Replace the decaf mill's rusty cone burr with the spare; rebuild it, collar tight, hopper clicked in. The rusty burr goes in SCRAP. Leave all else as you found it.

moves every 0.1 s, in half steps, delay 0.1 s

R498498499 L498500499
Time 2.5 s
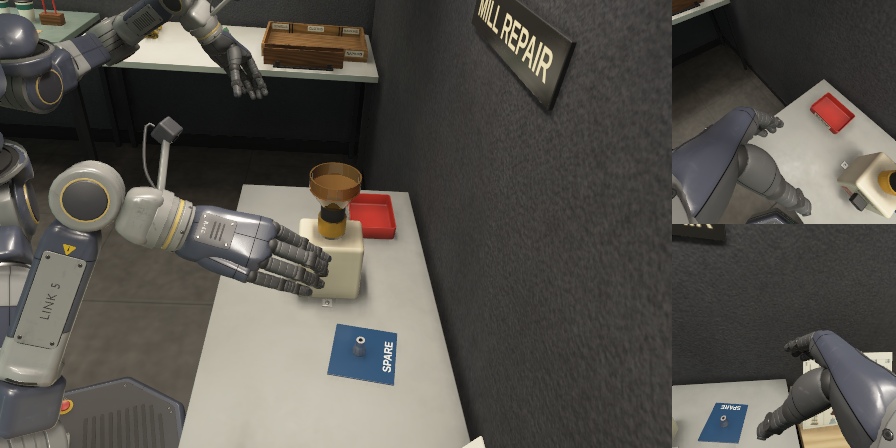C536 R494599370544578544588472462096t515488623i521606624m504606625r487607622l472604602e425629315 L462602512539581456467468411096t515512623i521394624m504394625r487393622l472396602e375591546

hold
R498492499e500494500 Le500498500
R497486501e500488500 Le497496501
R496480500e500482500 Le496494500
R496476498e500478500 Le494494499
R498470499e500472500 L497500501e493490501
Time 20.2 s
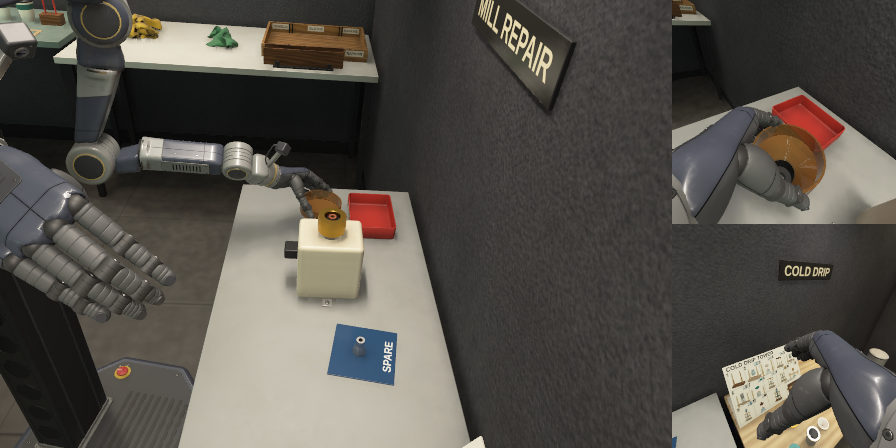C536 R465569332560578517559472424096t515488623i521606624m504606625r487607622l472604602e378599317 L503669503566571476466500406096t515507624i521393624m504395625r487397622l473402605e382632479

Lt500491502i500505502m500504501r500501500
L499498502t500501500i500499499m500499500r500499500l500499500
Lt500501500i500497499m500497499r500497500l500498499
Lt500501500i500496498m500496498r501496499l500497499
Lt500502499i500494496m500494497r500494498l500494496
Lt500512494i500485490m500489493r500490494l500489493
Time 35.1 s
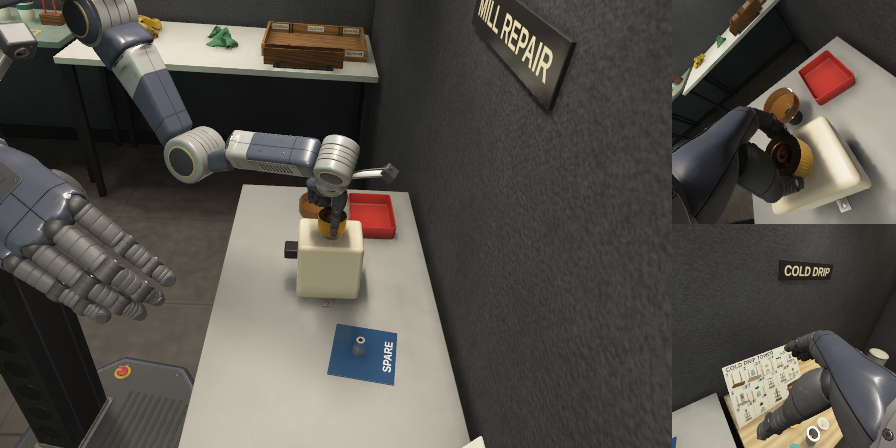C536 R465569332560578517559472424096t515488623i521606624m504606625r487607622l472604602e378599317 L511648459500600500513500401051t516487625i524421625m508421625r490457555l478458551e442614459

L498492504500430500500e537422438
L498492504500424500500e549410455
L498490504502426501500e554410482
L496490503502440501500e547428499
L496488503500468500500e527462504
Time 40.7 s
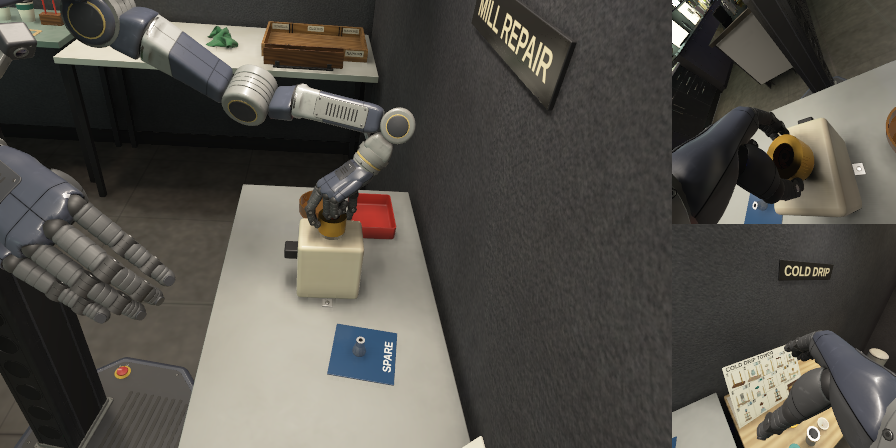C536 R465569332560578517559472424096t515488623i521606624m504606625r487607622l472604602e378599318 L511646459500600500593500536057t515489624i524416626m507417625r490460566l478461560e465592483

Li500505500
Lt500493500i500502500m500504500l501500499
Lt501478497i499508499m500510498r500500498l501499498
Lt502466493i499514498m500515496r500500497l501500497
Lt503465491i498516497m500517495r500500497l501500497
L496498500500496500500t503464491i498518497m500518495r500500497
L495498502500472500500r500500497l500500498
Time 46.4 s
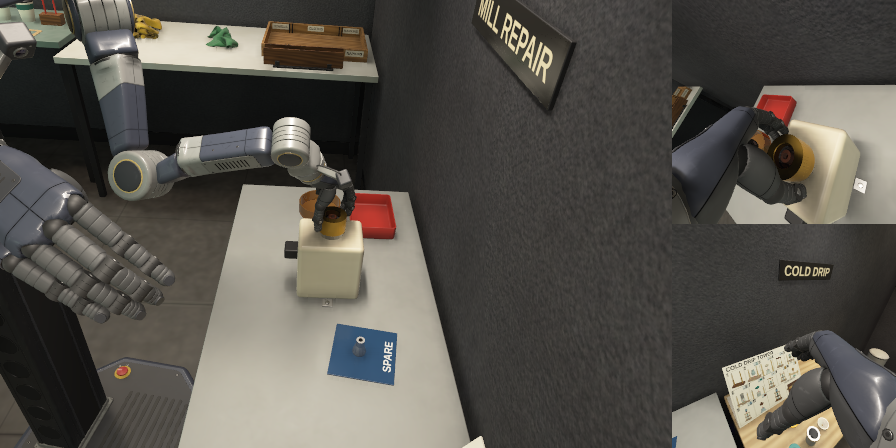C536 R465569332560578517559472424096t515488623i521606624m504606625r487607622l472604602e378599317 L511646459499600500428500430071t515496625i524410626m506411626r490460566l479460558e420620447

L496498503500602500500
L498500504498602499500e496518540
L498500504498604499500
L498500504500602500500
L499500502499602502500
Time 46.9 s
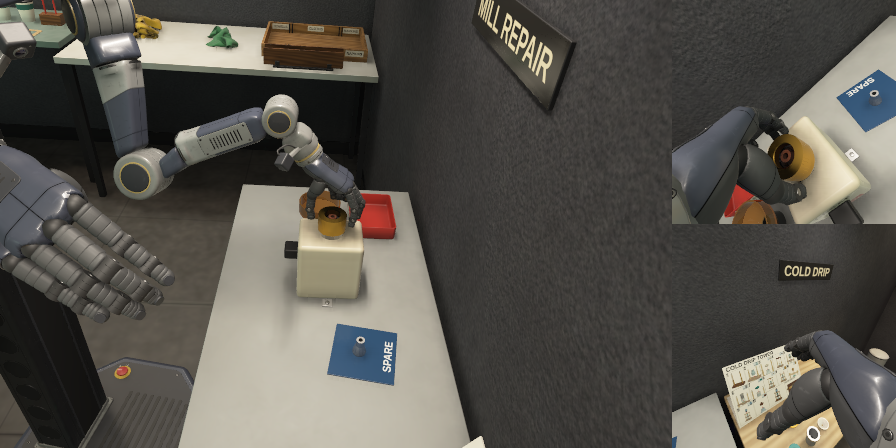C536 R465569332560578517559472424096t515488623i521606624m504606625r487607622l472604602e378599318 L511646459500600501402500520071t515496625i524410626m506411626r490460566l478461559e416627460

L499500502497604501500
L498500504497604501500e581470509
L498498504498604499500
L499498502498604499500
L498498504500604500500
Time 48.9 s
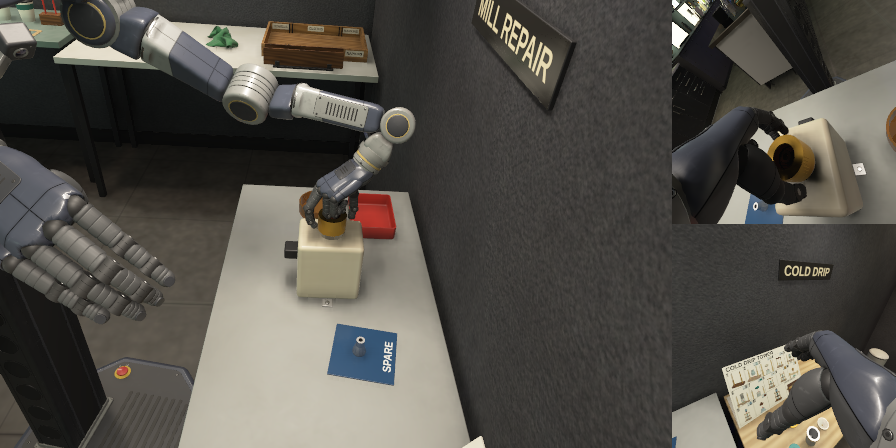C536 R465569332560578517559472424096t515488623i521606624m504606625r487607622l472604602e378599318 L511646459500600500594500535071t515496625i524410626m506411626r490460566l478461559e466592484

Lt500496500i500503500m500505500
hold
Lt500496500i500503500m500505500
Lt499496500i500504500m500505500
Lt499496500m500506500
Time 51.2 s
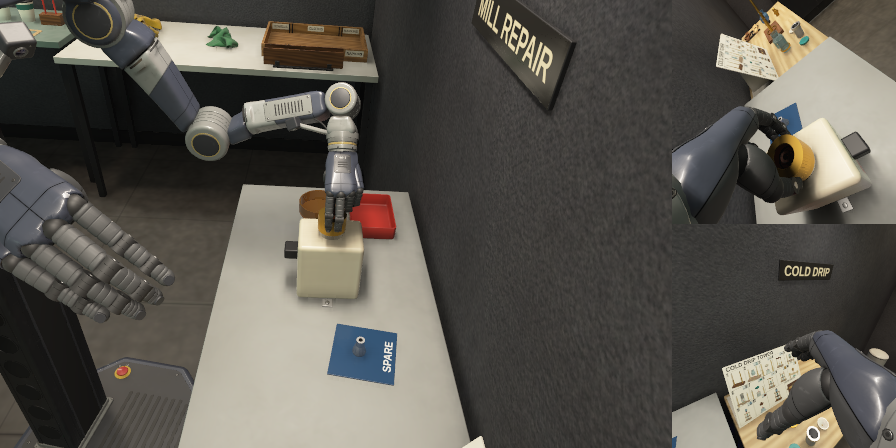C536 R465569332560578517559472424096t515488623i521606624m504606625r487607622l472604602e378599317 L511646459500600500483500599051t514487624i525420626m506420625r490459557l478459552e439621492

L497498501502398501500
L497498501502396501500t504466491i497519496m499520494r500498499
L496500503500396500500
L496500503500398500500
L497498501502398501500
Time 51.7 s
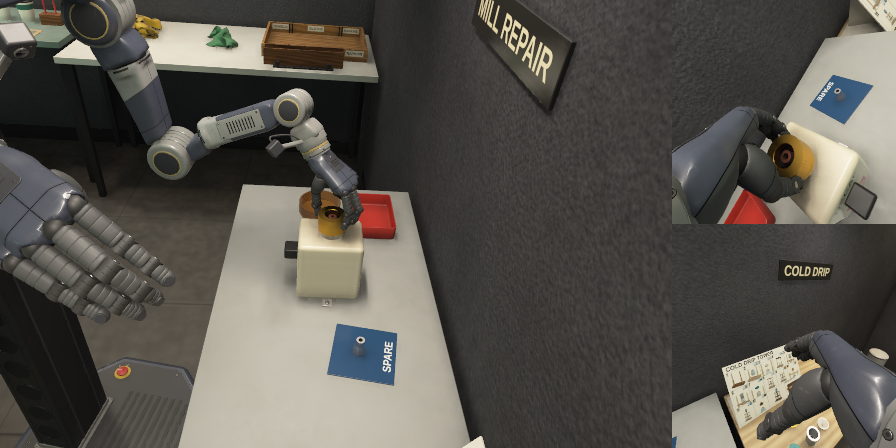C536 R465569332560578517559472424096t515488623i521606624m504606625r487607622l472604602e378599317 L511646459500600500409500541051t515486624i524420626m505420625r490457556l478458551e421630486

L497498501502396501500
L497498501502396501500
L497496501502396501500
L499496502500396500500
L498496504500396500500
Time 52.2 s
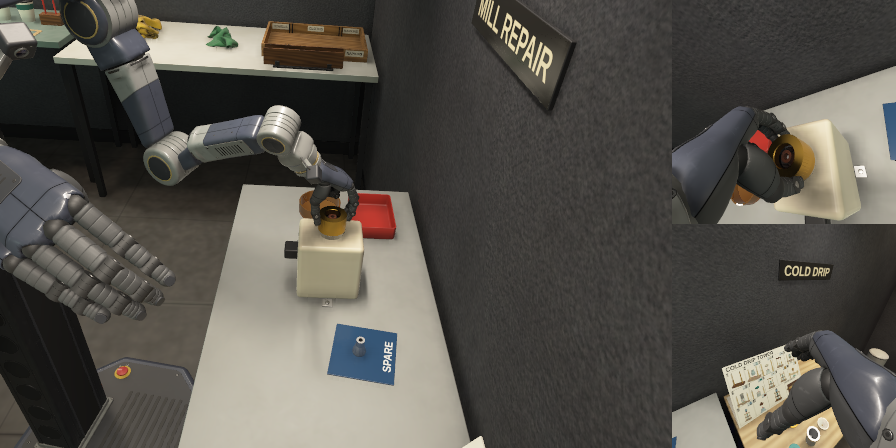C536 R465569332560578517559472424096t515488623i521606624m504606625r487607622l472604602e378599317 L511646459500600500420500440051t516487624i524420625m505421625r490457556l478458551e428627476

L496494503500396500500t501465491
L497492501500402500500
L498492504500416500500
L498490504500430500500e529452432
L498490504501438498500e515448416
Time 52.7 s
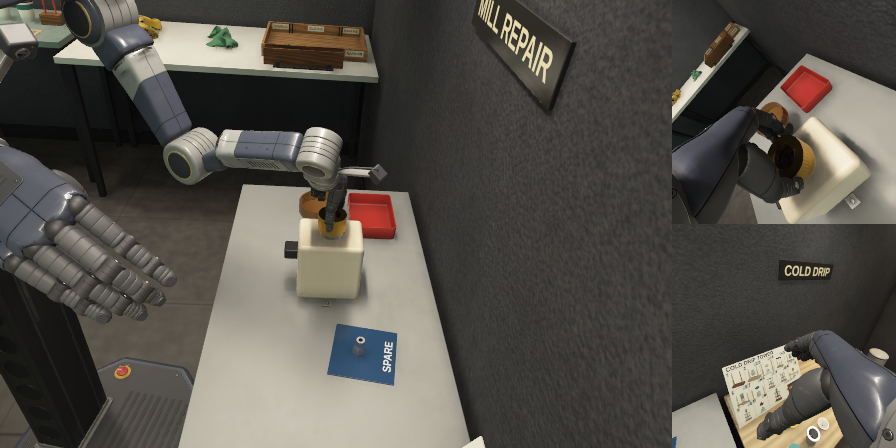C536 R465569332560578517559472424096t515488623i521606624m504606625r487607622l472604602e378599317 L511646459499600500489500401051t516487624i524421625m505421625r490457556l478458551e441617464

L496490503501434498500t501464491i499517497m501517495e521432417
L496490503500424500500e537412429
L496490503500422500500e550402449
L496490503501426498500e554404473
L496488503501438498500e549420495
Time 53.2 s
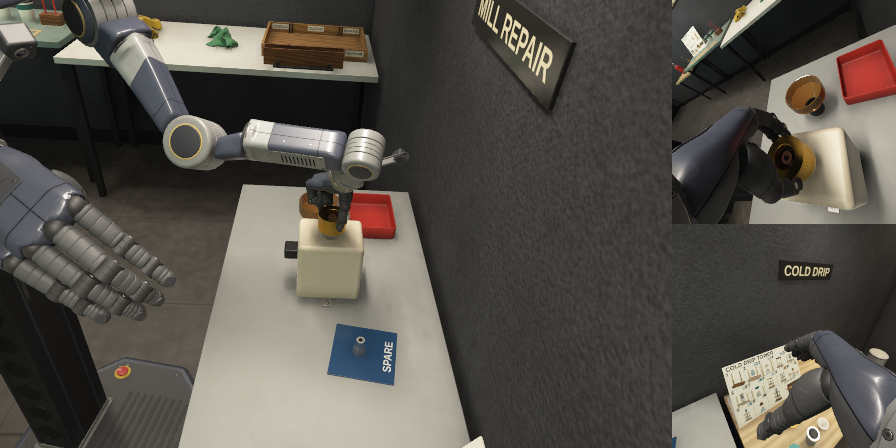C536 R465569332560578517559472424096t515488623i521606624m504606625r487607622l472604602e378599318 L511645459499600500559500419051t514487624i525421625m506421625r490457556l478458551e451593444

L497488501500464500500
hold
hold
L497494501t503468493i497516497m500517495
L497498501t501485498i499507499m500508498
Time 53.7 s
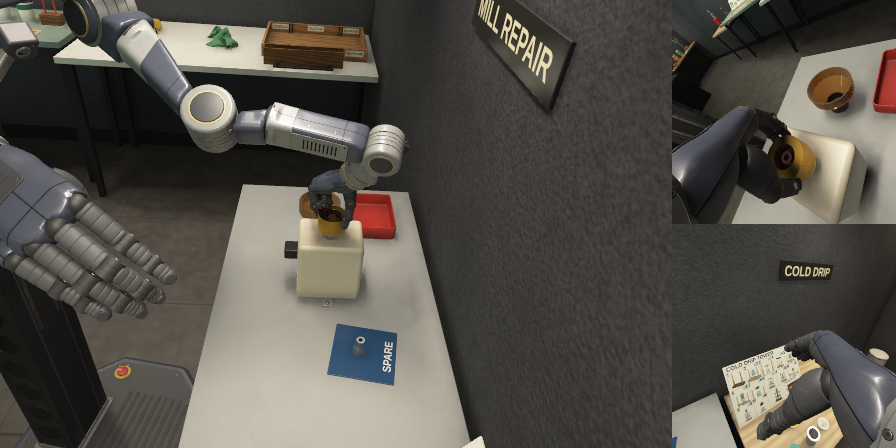C536 R465569333560578517559472424096t515488623i521606624m504606625r487607622l472604602e378599318 L511645459499600500575500434051t513487624i525421625m506421626r490457556l478458551e455588445

Lt500501500i500499500m500499500
L496498503t500502500i500498500m500499500
Lt500503500i500498500m500498500
L496500503500506500500t500503500i500497500m500497500
L496502503500530500500t500508500i499491500m500491500r500501502l500501501
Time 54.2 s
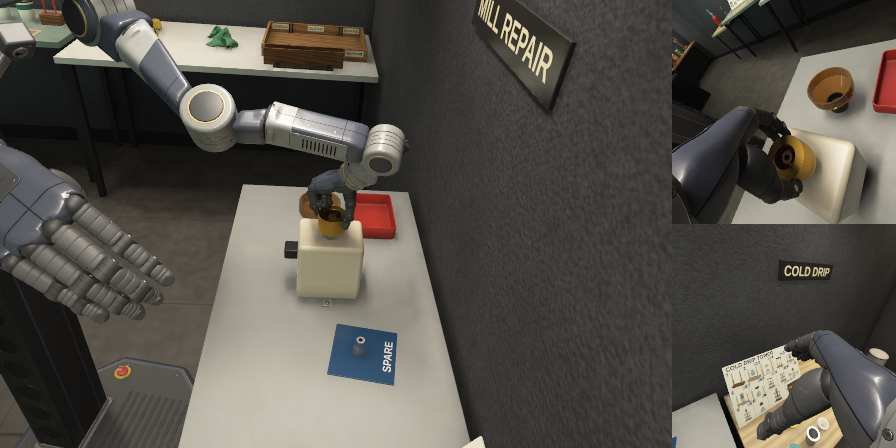C536 R465569332560578517559472424096t515488623i521606624m504606625r487607622l472604602e378599318 L511645459500600500575500434057t514490624i526418625m507418626r490457556l478458551e455588445

L496502503500558500500t501507500i499491500r500502506l501502505
L496500503500580500500t501504500i499496500m500496500r500501505l500501503
L496498503498596499500i499500500l501502504e416570476
L496500503500602500500r500500502l501502503
L498500504500604500500t501499500r500500502
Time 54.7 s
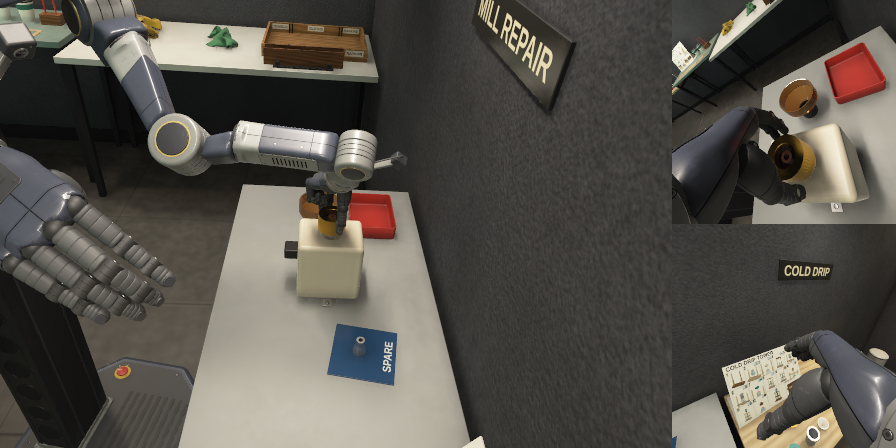C536 R465569332560578517559472424096t515488623i521606624m504606625r487607622l472604602e378599318 L511645458500600499527499404072t514497624i524410626m507410626r490459561l478460555e440601439

L498500504500604500500m500500499r500500502l500500502
L498498504501602498500r500500502e428564533
L499498502500602500500r500500502
L499498502500604500500l500499501
L498498504500604500500r500501501
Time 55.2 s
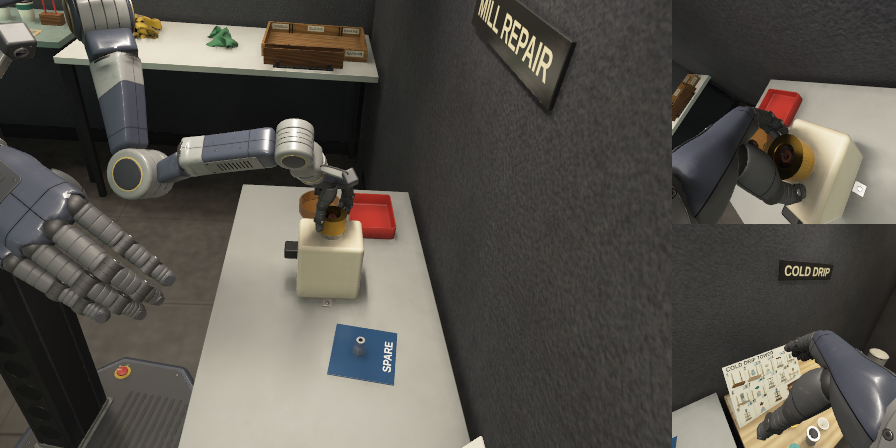C536 R465569332560578517559472424096t515488623i521606624m504606625r487607622l472604602e378599318 L511646459499600500436499424071t515496624i524410626m507410625r490459565l479461559e419619446

L497500505500602500500r500501501
L498500504498602499500
L498500504498604499500
L498500504500604500500
L498500504499602502500e556488510
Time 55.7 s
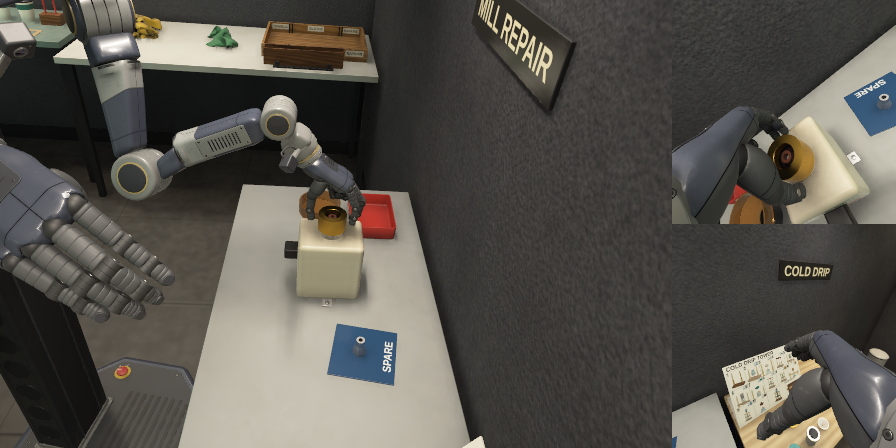C536 R465569332560578517559472424096t515488623i521606624m504606625r487607622l472604602e378599318 L511645459500600501401500511071t515496624i524410626m507410625r490460566l478461559e416627459

L499500502497602501500
L499498502498604499500
L498498504498604499500
L498498504500604500500e586456520
L498498504500604500500
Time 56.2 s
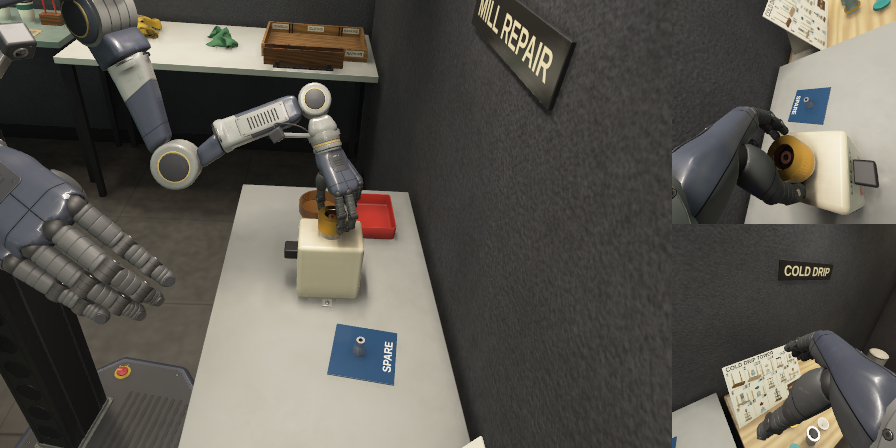C536 R465569332560578517559472424096t515488623i521606624m504606625r487607622l472604602e378599318 L511646459500600500461500592071t515496624i524410626m507410625r490460566l478461559e438619465

L498498504500600500500
L498498504500578500500
L498498504498554499500
L497498501498544499500
L498498499500544500500e529478532
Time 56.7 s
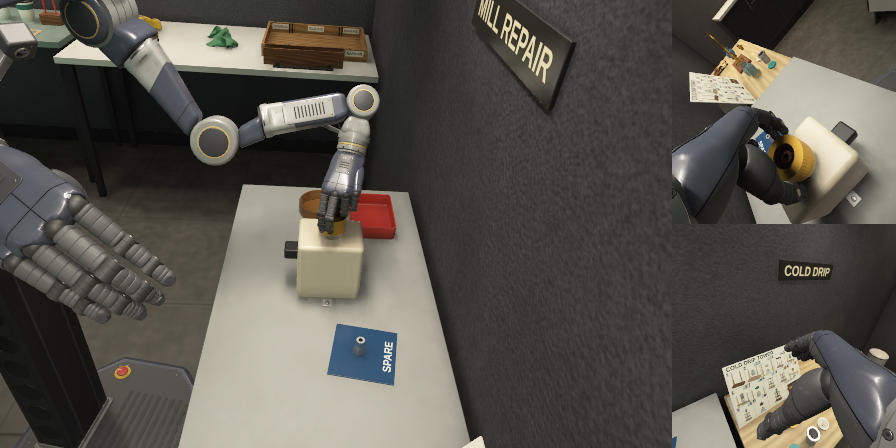C536 R465569332560578517559472424096t515488623i521606624m504606625r487607622l472604602e378599318 L511645459500600500530500595071t515496624i524410626m507410625r490460566l478461559e451611471

L500498500500546500500e530478557
L498500504500552500500e535470564
L498502504500558500500e539456553
L496502503500560500500e539448535
L496500503500562500500e539440517
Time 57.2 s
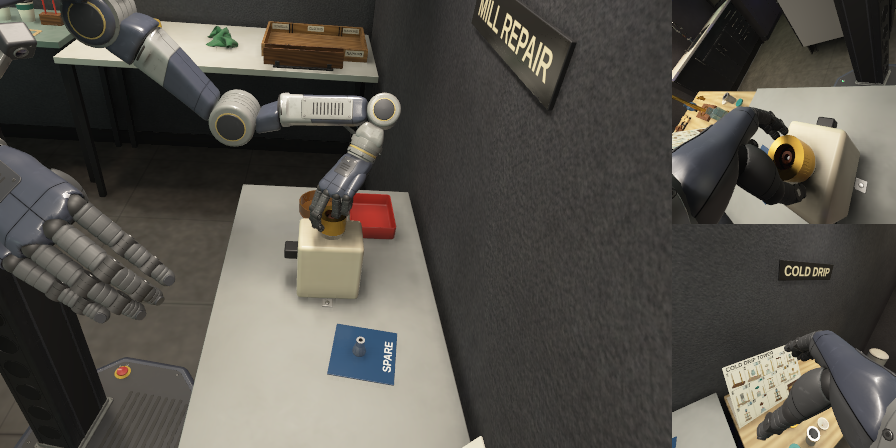C536 R465569332560578517559472424096t515488623i521606624m504606625r487607622l472604602e378599318 L511646459500600500575500567071t515496624i524410626m507410625r490460566l478461559e461600485

L496498503500562500500e538436501
L498498504500542500500
hold
hold
hold
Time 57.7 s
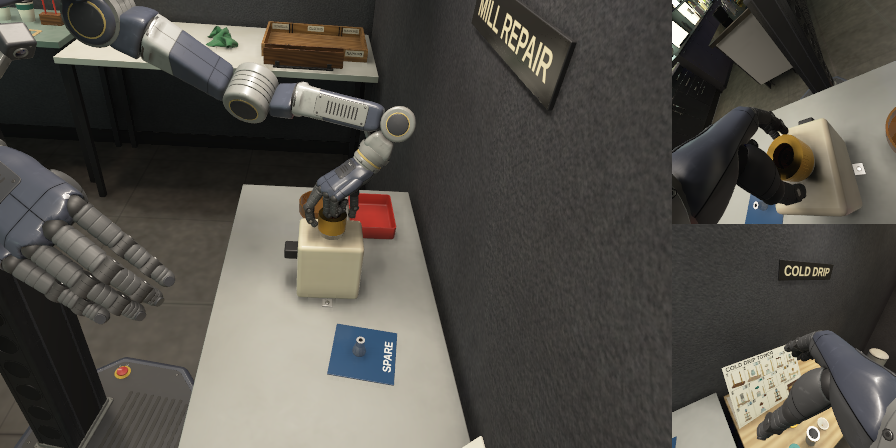C536 R465569332560578517559472424096t515488623i521606624m504606625r487607622l472604602e378599318 L511646459500600500593500536071t515496624i524410626m507410625r490460566l478461559e466592485

Lt500495500i500504500m500505500
hold
Lt500495500i500504500m500505500
Lt500495500i500504500m500505500
L497498501i500504500m500505500
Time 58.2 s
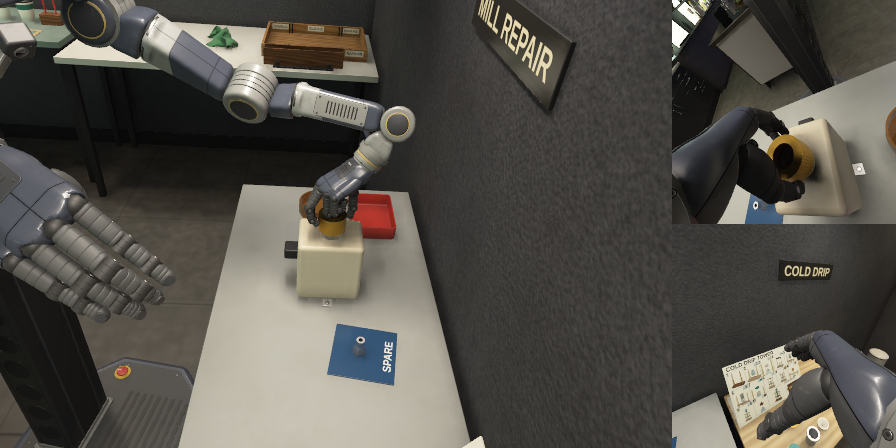C536 R465569332560578517559472424096t515488623i521606624m504606625r487607622l472604602e378599318 L511646459500600500593500536062t515492624i524414626m507415625r490460566l478461559e466592485

Lt500496500i500504500m500505500
Lt500501500i500505500m500499500
Li500505500
Lt500489499m500506499r500500499
Lt501475497i499511499m499513498r500500497l501500497
Lt502465492i498517497m499517496
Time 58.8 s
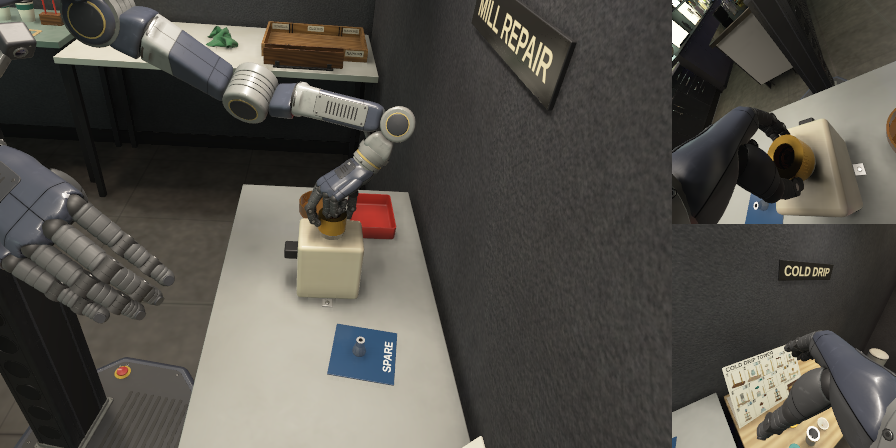C536 R465569332560578517559472424096t515488623i521606624m504606625r487607622l472604602e378599318 L511646459500600500593500536054t515488624i524419626m507419625r490460565l478461559e466592485

Li498518497r500500497
L496498503500486500500t503465491i498520496m500519495r500500497l501500498
L495498502500458500500l500500498
L496498500498428499500r500500497l500500498
L497500501498406499500l500500498
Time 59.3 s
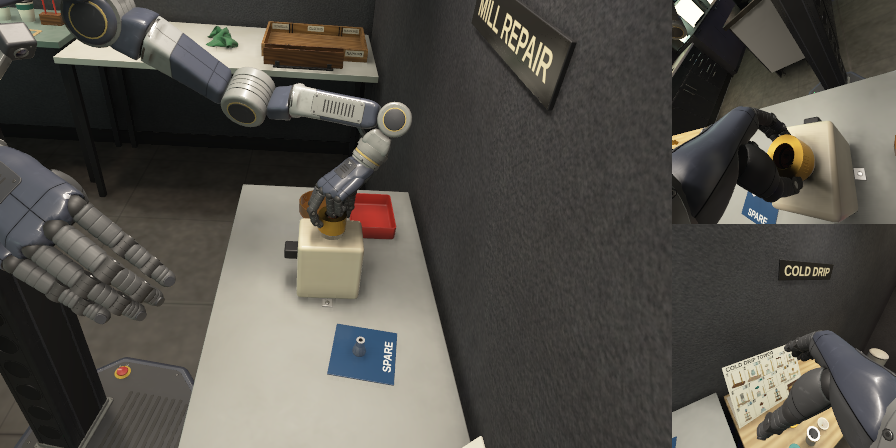C536 R465569332560578517559472424096t515488623i521606624m504606625r487607622l472604602e378599318 L511646459500600501584499555051t515486625i525421625m506420625r490460561l479460555e464595487

L496500503500394500500i497518497m500517496r500499497l500499498e437580538
L496498503500390500500
L497498501499390502500l500499498
L499500502499390502500m500518495r499499499
L499500502500390500500
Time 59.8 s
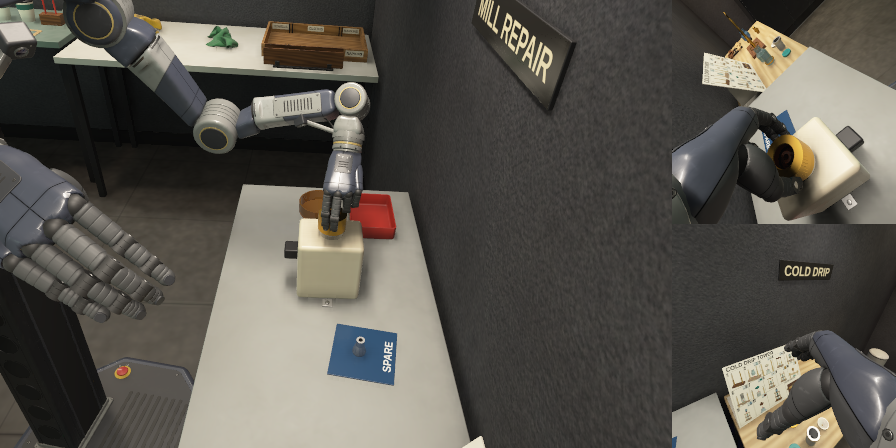C536 R465569332560578517559472424096t515488623i521606624m504606625r487607622l472604602e378599318 L511645459500600500499500600051t515486625i524420625m506419625r490459557l478459552e446616495

L497500501501390498500
L497500501500390500500i498519496r500499499l500499499
L499500502500390500500
L499500502500392500500
L496500503500392500500
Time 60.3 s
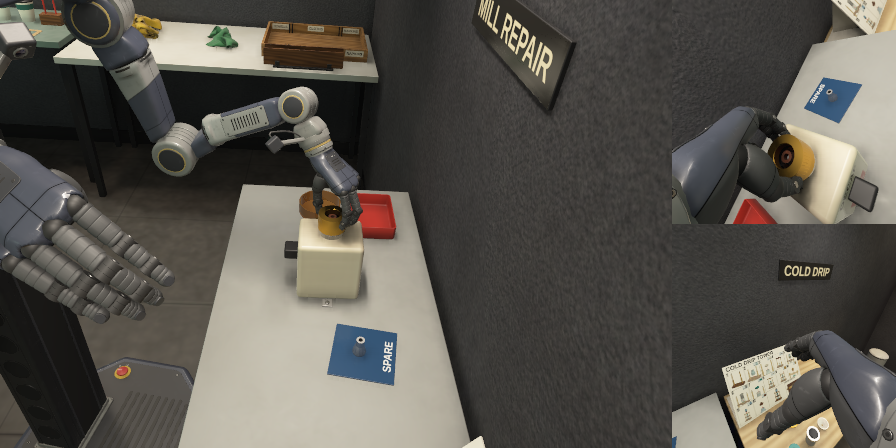C536 R465569332560578517559472424096t515488623i521606624m504606625r487607622l472604602e378599318 L511645459500600500409499541051t515486625i525420625m506419625r490458556l478458551e422630487

L498500504500390500500
L498498504500390500500
L498498504500396500500
L498496504500410500500
L498494504501424498500
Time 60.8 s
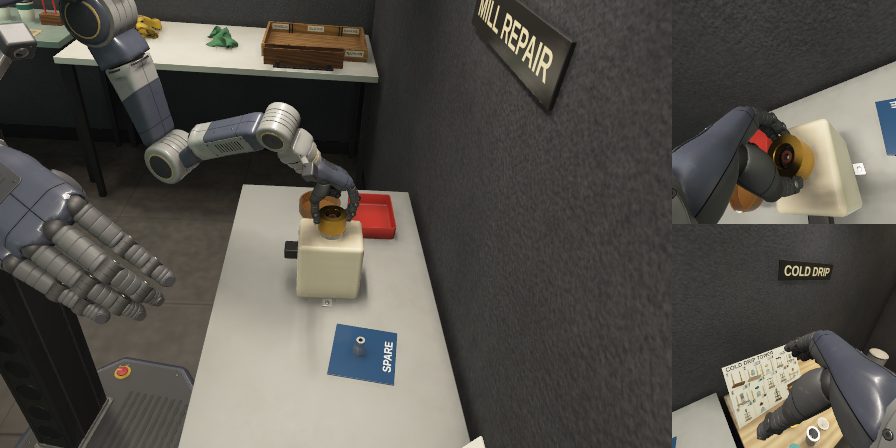C536 R465569332560578517559472424096t515488623i521606624m504606625r487607622l472604602e378599318 L511645459499600500414499449051t516486625i525420625m507420625r490458556l478458551e426628480

L498494504501436498500
L497494501500444500500
L499496502500448500500
L499496502500448500500
L499496502500448500500
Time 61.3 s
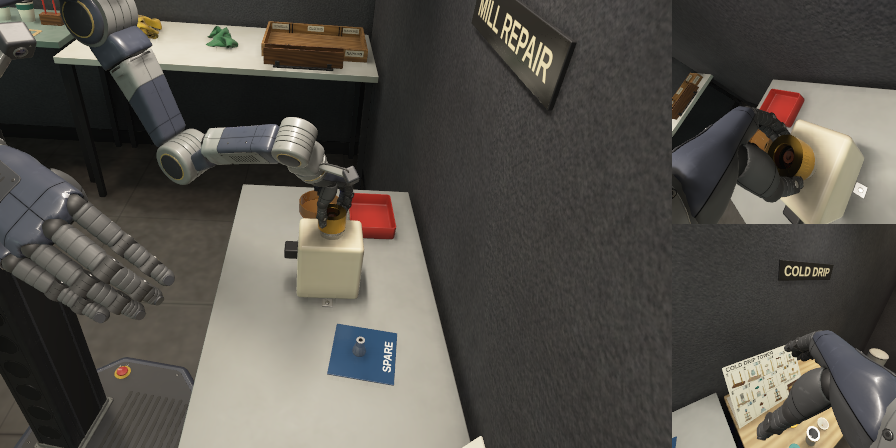C536 R465569332560578517559472424096t515488623i521606624m504606625r487607622l472604602e378599318 L511645459500600500449500414051t516486625i524420625m506420625r490458556l478458551e433624473

L499494502500448500500
L499494502500448500500
L498496504500458500500e520474463
L496498503500478500500
hold
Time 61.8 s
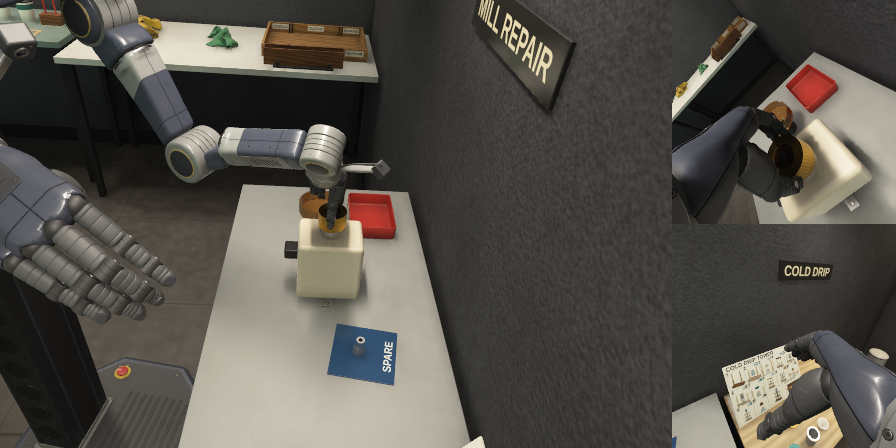C536 R465569332560578517559472424096t515488623i521606624m504606625r487607622l472604602e378599318 L511644459500600501491501400051t516486625i524420625m506420625r490458556l478458551e441617464

hold
hold
L499480502e497494479
L499462502498502499500e494488459
L498446499498504499500e493484452
L491440505500508500500e490486457
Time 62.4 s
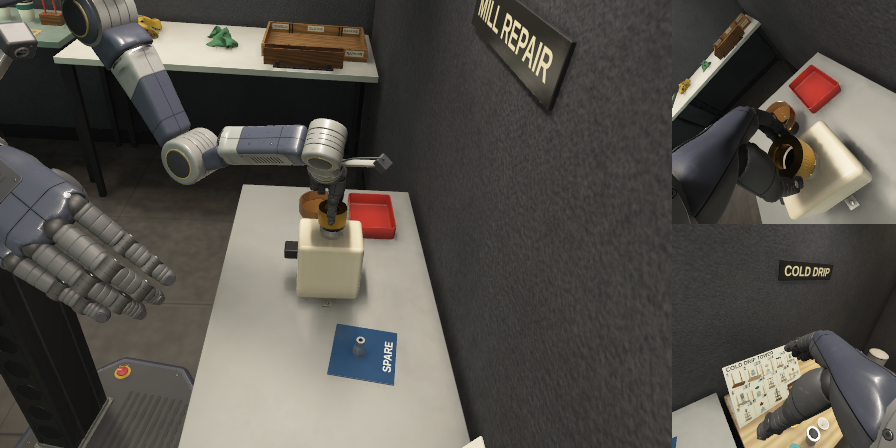C536 R465569332560578517559472424096t515488623i521606624m504606625r487607622l472604602e378599318 L511639459500600500490500400051t516486625i525420625m506420625r490458556l478458551e440615457

L463452520500518500500e466510474
L433472536500526500500e436538498
L414500547500530500500e413554513
L410524547500532500500e400556526
L415546545502532501500e397554554
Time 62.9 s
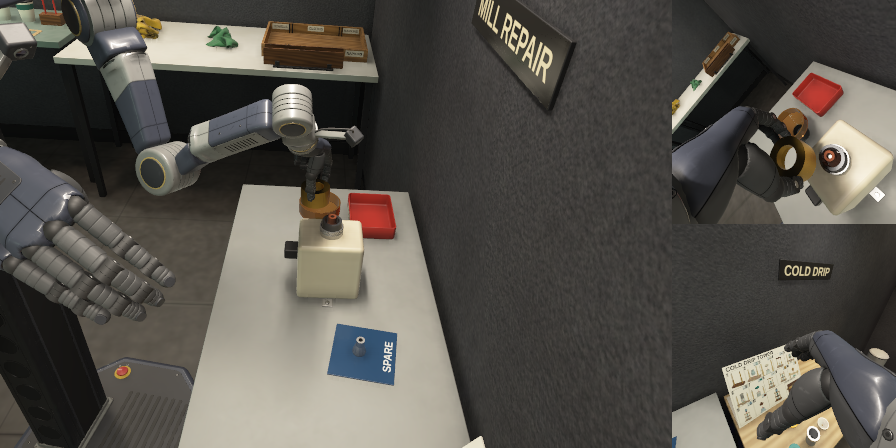C536 R465569332560578517559472424096t515488623i521606624m504606625r487607622l472604602e378599317 L499631464500600499472499404051t516486625i525421625m506420625r490458556l478458551e427621455

L427560540502532501500e403550584
L442576532500532500500
L454588526500532500500
L466596519500530500500
L473600514500528500500
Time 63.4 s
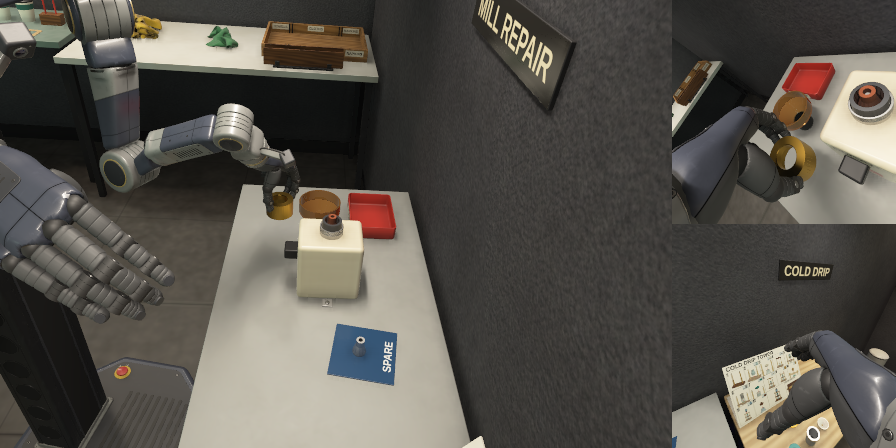C536 R465569332560578517559472424096t515488623i521606624m504606625r487607622l472604602e378599318 L481649474500600500444500417051t516486625i525421625m506420625r490458556l478458551e400633478

L477602511499526502500
L479602510500526500500
L482594509500524500500
L485582508498520499500
L490560506498512499500
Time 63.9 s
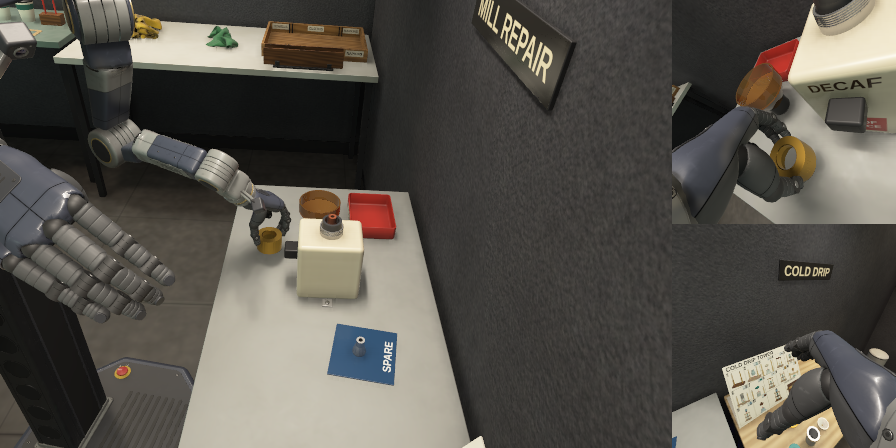C536 R465569332560578517559472424096t515488623i521606624m504606625r487607622l472604602e378599318 L475679477500600501424500435051t516486625i525421625m506420625r490458556l478458551e385631500

L496540504
L499520502
hold
hold
hold
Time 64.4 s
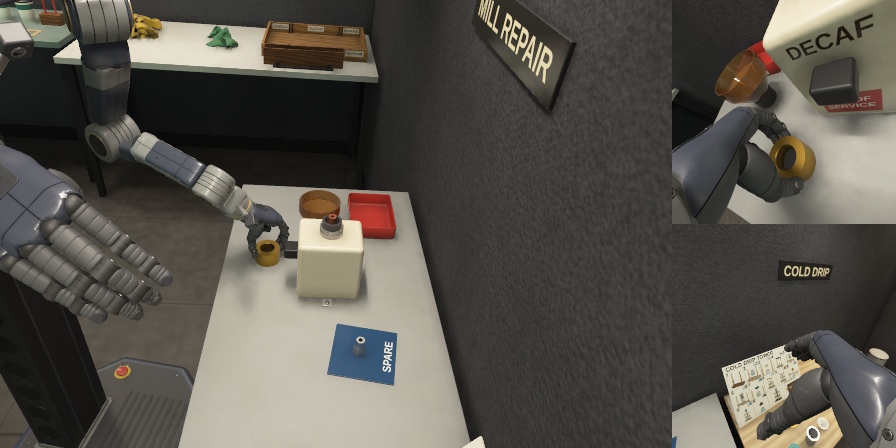C536 R464569332560578517559472424096t515488623i521606624m504606625r487607622l472604602e378599318 L474685477501600500422501438051t515487625i525421625m506420625r490458556l478458551e385631501

L496506504t501472494i497513498m500513497r500499500
L496500504t500490499i499504500m500504500r500499500
L496500503t500501500i500499500m500499500r500501500
L498500504t500502500i500498500m500498500r500501500
Lt500503500i500497500m500497500
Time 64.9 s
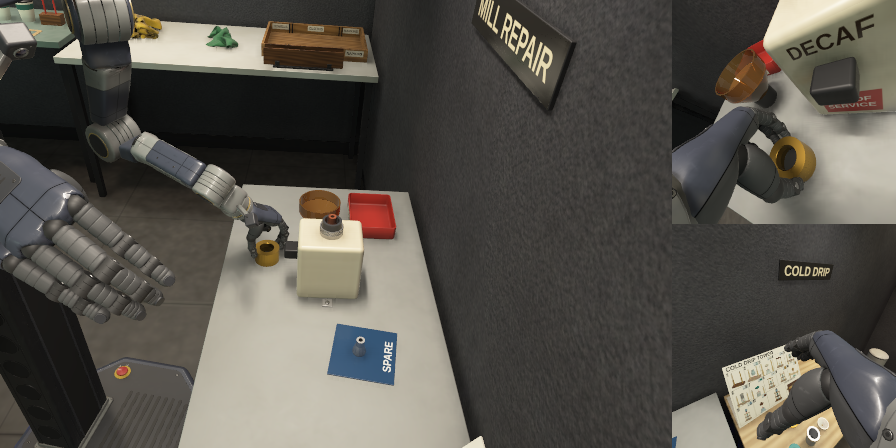C536 R465569332560578517559472424096t515488623i521606624m504606625r487607622l472604602e378599318 L474685477500600500422500438054t515488625i525420625m506419625r490457556l478458551e385631501

L499496502t500503500i500496500m500496500
L499476502t500511499i500489500m500489500r500500503l500502504
L501452503498500499500i499489500m501489500r500501504l500501503
L514430507492498494500t500507500m501493500r500501507l501502506
L530416511487496487500l501500503
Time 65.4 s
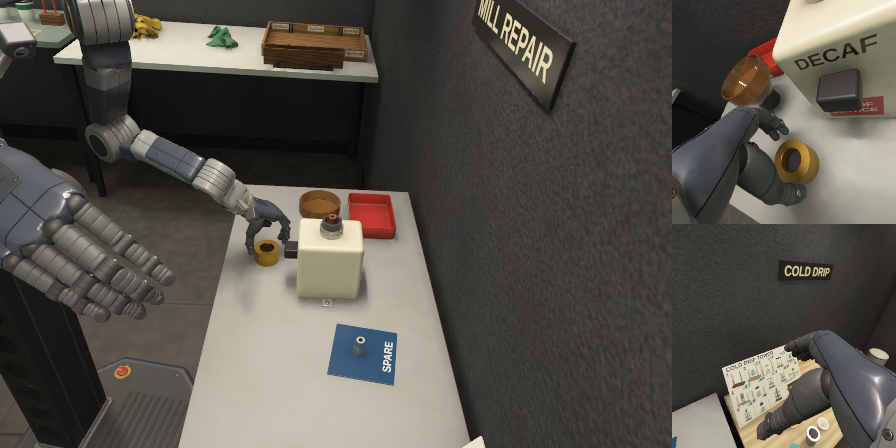C536 R465569332560578517559472424096t515488623i521606624m504606625r487607622l472604602e378599318 L474680477500600499422500438075t515499624i524409625m506408625r490459559l478460553e385631501

L540410513482494482500r500501504l500500503
L547408514480494481500t500499500r500500502l500500502
L548408515478494480500r500500502
L548408515478492480500
L549410513479492479500l501500501
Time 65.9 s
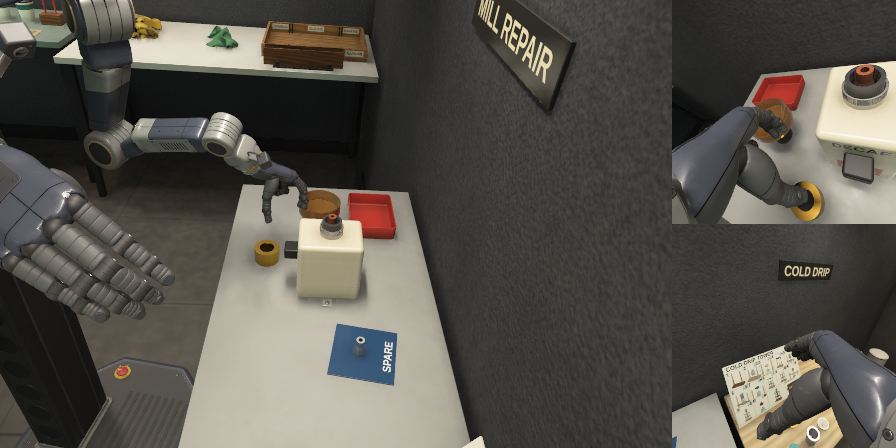C536 R465569332560578517559472424096t515488623i521606624m504606625r487607622l472604602e378599318 L487654480518597482426501433079t515500624i524406625m507406625r490460565l478460558e388633491

L549414504478492478500
L550430480476492477500
L549450451476492477500
L543474432478492478500l500501501
L532494426482494482500
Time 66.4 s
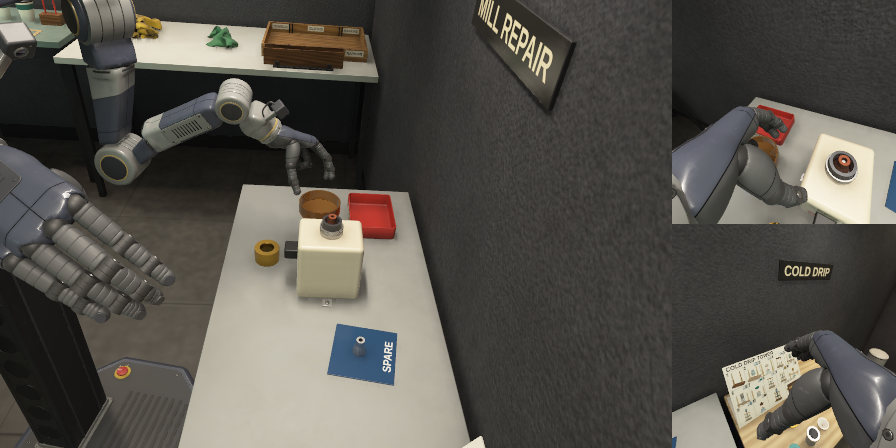C536 R465569332560578517559472424096t515488623i521606624m504606625r487607622l472604602e378599318 L501635475537586466431501428079t515500624i524406625m507406625r490460566l479460559e397634482

L519508443485496486500
L511512468489496490500
L504510488494498495500
L499504497
hold
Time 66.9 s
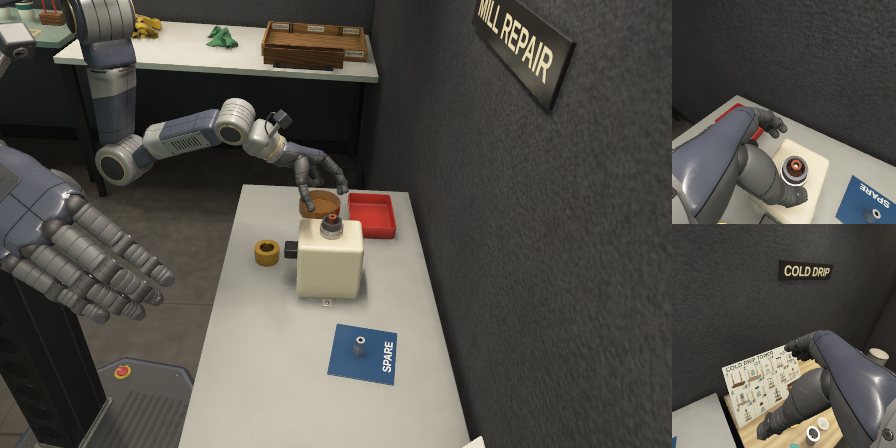C536 R465569332560578517559472424096t515488623i521606624m504606625r487607622l472604602e378599318 L507636462548577458434500425079t515500624i524406625m507406625r490460566l479461560e397634482

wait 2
Lt500501500i499498500m499506500
Lt500505500i497494500m498526492
Lt500509499i494491499m499541474
Lt500510499i493491499m500539460
Lt500507499i497495499m499522463
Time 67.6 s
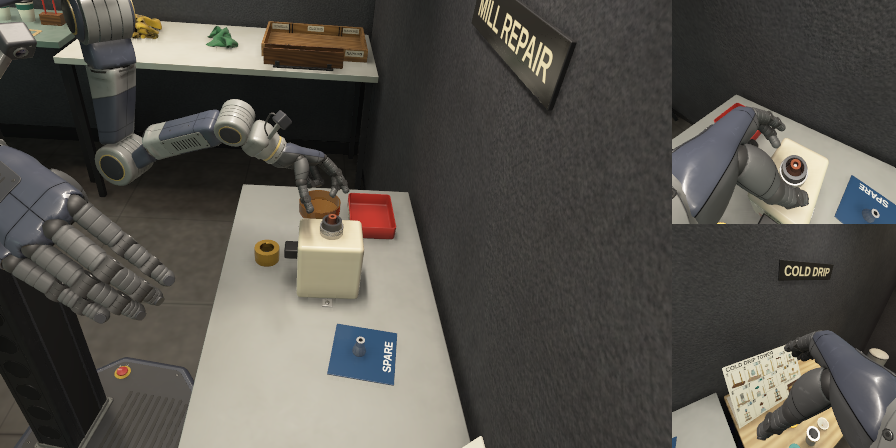C536 R465569332560578517559472424096t515488623i521606624m504606625r487607622l472604602e378599318 L507636462548577457434500425073t515505624i520400625m506435614r490460566l479461560e397634482

Li498498499m500506479
Li498500500m501502493
Lm501501495
Li499500500
L499502502t500496501i500509502
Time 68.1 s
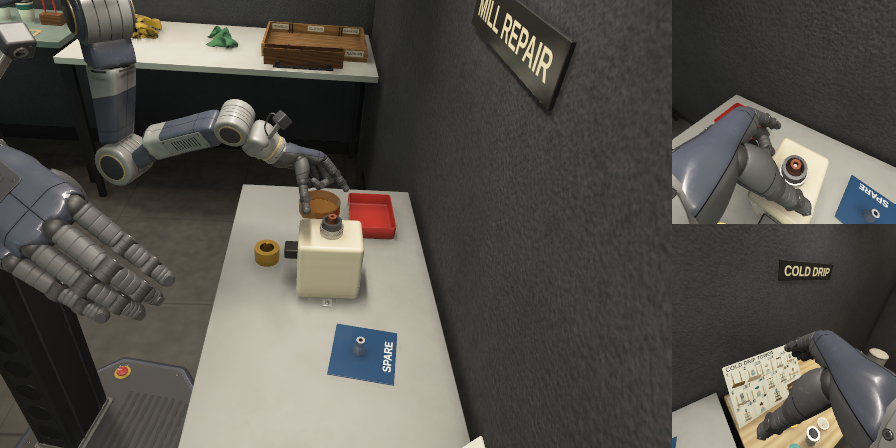C536 R465569332560578517559472424096t515488623i521606624m504606625r487607622l472604602e378599318 L507636462548577457434500425072t515512623i515394624m506456576r490460566l479461560e397634482

L503514499t500489501i500512501
L506530496t500488501i500511500
L508540493t500487500i500507499
L509542491i500504500
L508536493t500490500i500509500m500500499r500500499l500499499
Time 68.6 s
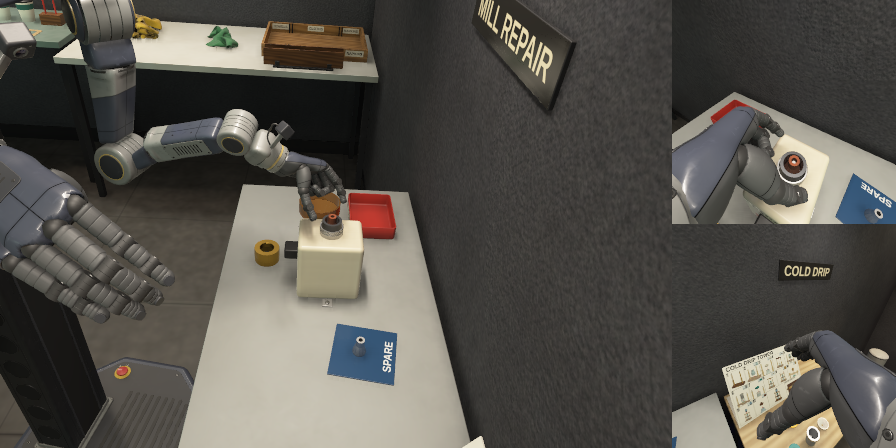C536 R465569332560578517559472424096t515488623i521606624m504606625r487607622l472604602e378599318 L509642461548577458434500425050t515498624i515410625m506457574r490460566l479461560e396634483

L504528496t500497500i500503500m500500501r500501500
L501516498t500494500i500504500m500500501r500501500
Lt499500500i500499500r500500501l500500501
hold
Lt500501500
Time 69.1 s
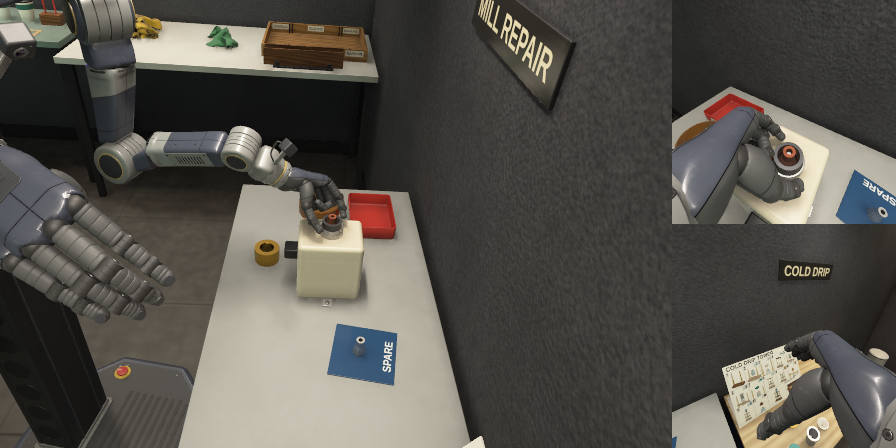C536 R465569332560578517559472424096t515488623i521606624m504606625r487607622l472604602e378599318 L510648459548577457434500425039t515490624i515415626m506457575r490460566l478461560e396634484

hold
hold
hold
L500498504
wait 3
Lt500495500i500504500
L497500501
Li500504500
Lt500497500i500505500
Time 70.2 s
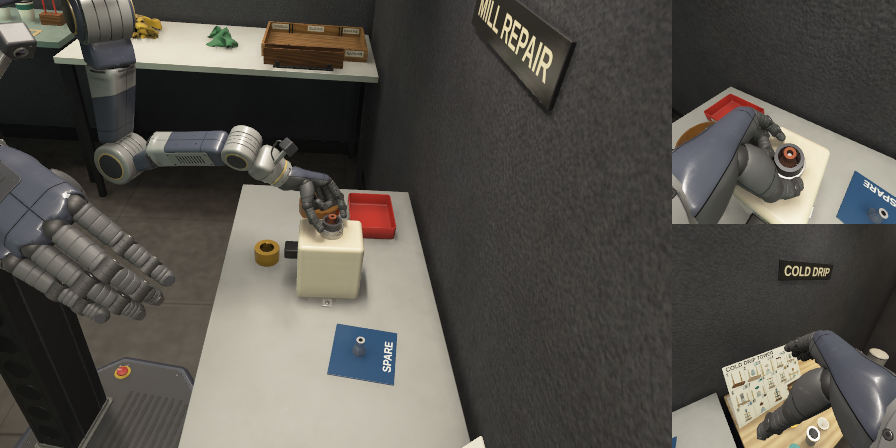C536 R465569332560578517559472424096t515488623i521606624m504606625r487607622l472604602e378599318 L510648459548577457434500425035t515487624i515418626m506457575r490460567l478461560e396634484

Lt500497500i500505500
Lt500497500i500505500
Lt500496500i500505500
Lt500496500i500506500
Lt500496500i500506500
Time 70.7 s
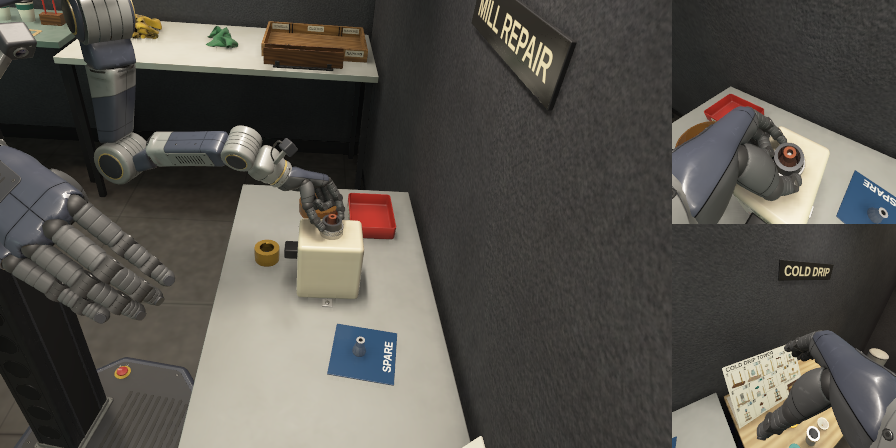C536 R465569332560578517559472424096t515488623i521606624m504606625r487607622l472604602e378599318 L510648459548577457434500425026t515482624i515426626m506457575r490460567l478461560e396634484

Lt500501500i500501500
Lt500495499i500506499m500500499r500500499l500500499
Lt501489498i501511497m500500497r500500497l501500497
Lt501485497i501515496
Lm500500497r500500497l501500497
Lt501485497i502514497m500500497r500500497
Lm500500497r500500497l500500498
Lm500500497r500500497l500500498
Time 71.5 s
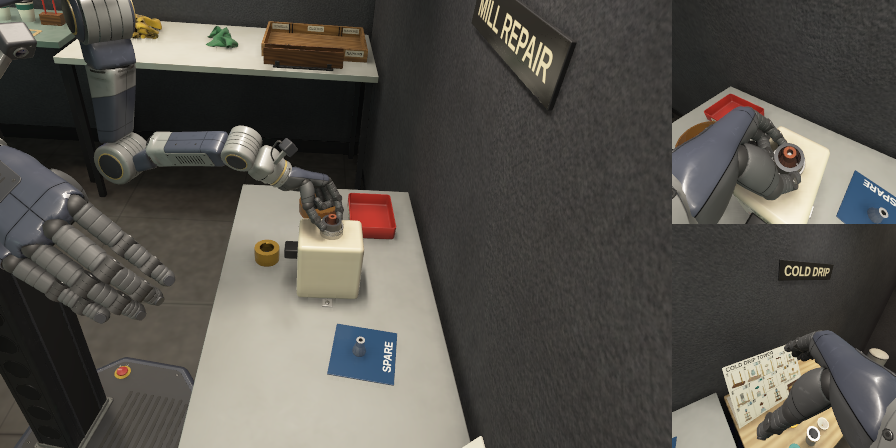C536 R465569332560578517559472424096t515488623i521606624m504606625r487607622l472604602e378599318 L510648459548577457434500425023t515480624i515429625m506457570r490460562l479460556e396634484

hold
Lm500500497r500499497l500499498
L499488502
L499472502m500500497r500499498l500499498
L499458502
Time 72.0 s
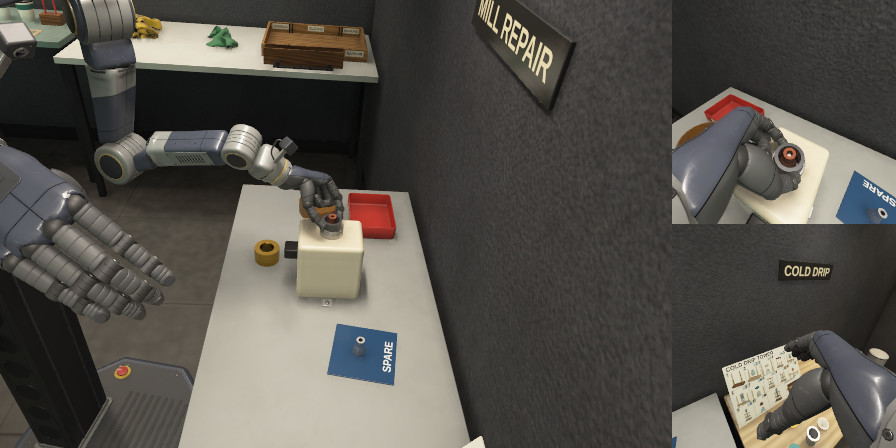C536 R465569332560578517559472424096t515488623i521606624m504606625r487607622l472604602e378599318 L511646459548577457434500425023t515480624i515429625m506457565r490459558l479459553e397634483

L497450501m500499498r499499499l500499498
L490446493
L477444480500502500500
L458456459500504500500m500499499r500499499
L440480437500504500500
